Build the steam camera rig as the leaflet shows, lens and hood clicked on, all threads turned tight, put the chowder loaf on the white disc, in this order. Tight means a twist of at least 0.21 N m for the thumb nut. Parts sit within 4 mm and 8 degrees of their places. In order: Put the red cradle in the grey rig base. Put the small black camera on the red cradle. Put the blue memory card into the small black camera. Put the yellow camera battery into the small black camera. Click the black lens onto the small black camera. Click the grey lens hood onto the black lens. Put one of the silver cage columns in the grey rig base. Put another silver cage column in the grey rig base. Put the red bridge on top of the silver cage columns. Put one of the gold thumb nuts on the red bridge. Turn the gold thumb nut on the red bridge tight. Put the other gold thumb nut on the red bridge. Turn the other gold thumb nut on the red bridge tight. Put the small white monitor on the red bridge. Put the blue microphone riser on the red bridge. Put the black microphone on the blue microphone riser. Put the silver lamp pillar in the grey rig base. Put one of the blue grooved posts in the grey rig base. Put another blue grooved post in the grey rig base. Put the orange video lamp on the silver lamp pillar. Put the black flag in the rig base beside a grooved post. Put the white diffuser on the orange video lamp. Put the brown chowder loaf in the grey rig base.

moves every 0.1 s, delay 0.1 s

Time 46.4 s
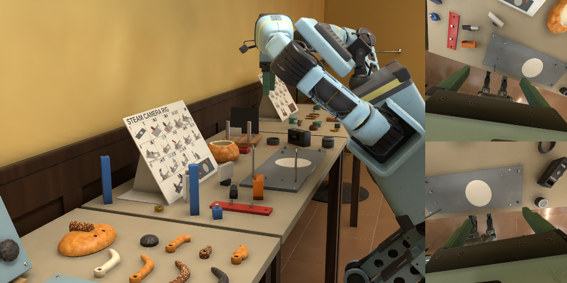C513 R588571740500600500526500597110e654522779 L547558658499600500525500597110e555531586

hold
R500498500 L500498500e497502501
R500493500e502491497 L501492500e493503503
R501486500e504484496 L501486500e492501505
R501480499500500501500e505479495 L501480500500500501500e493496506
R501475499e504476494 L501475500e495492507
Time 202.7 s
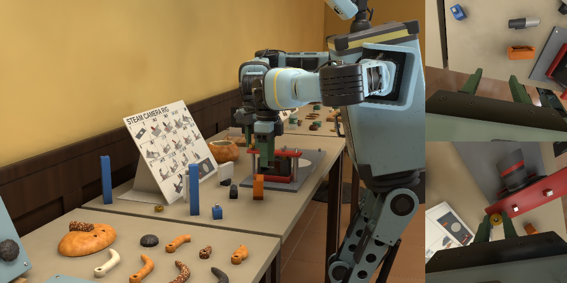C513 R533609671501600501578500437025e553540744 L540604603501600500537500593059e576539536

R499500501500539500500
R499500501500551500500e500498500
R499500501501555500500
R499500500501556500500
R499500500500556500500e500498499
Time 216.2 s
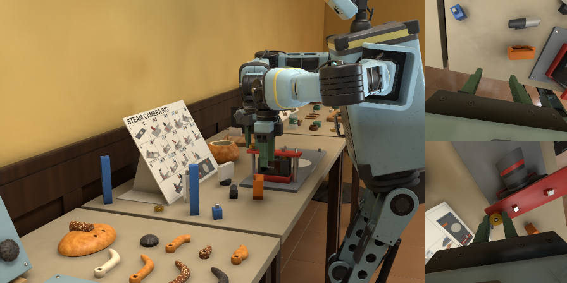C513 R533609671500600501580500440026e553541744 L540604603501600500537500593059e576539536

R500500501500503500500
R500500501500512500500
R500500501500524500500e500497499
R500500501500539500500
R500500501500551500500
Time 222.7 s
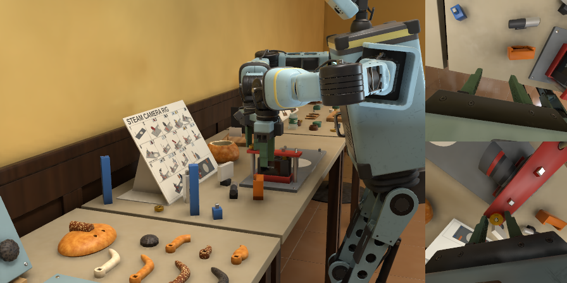C513 R533610671500600501558501419037e553541743 L540604603501600500537500593059e576539536

R500500500500483500500
hold
hold
hold
hold
R499499500500512500500
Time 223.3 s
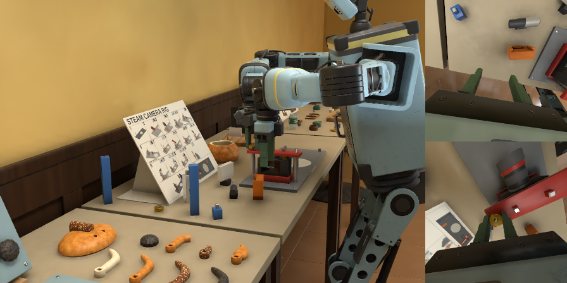C513 R534610671500600501580501439025e553541743 L540604603501600500537500593059e576539536

R499499500500526500500
R499499500500540500500e501498501
R499499500500552500500
R499499500500557500500
R499499500500558500500e500498501
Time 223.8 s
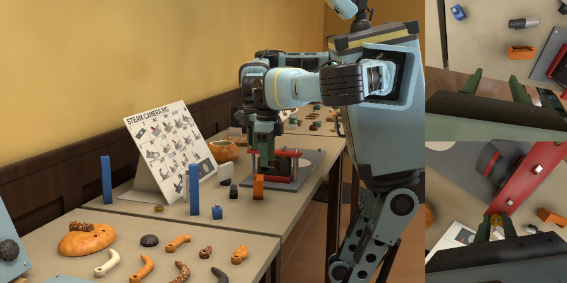C513 R534610671501600501525501403025e553541743 L540604603500600500537500593059e576539536

R499499500500558501500
R499499500500558501500
R499499501500558500500e500498500
R499499501500557500500
R499499501500557500500
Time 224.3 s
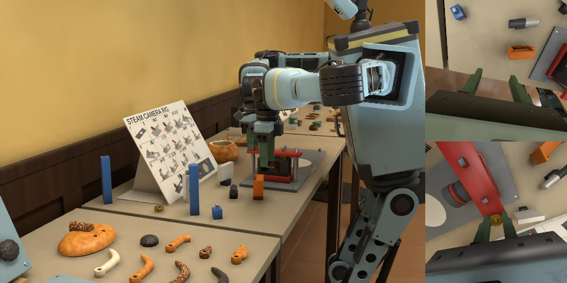C513 R534610671501600501433501425025e553540743 L540604603501600500537500593059e576539536

R499499501501557500500e500498499
R499499501501557500500
R499499501500557500500
R499499501500557500500e500497500
R499499501501558500500
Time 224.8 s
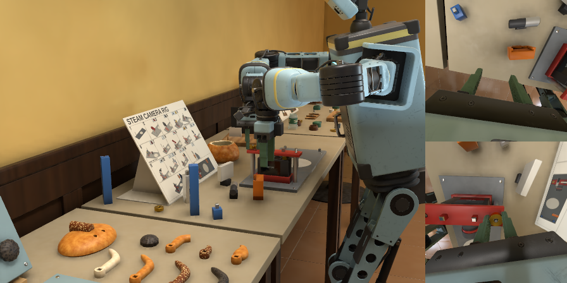C513 R533610671500600501406500534025e553540744 L540604603501600500537500593059e576539536

R499499501501557500500
R499499501500557500500e500498500
R500499501500557500500
R500499501500554500500
R500499501500539500500
